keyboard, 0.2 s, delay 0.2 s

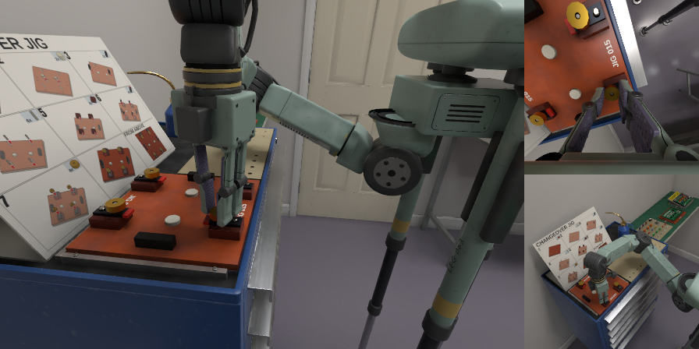R -54 196 320, 0 100 0, 88 0 -47, 23. Base. Camera 260, 1 43 90, 100 -3 0

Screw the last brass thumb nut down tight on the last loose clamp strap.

> e24 x9
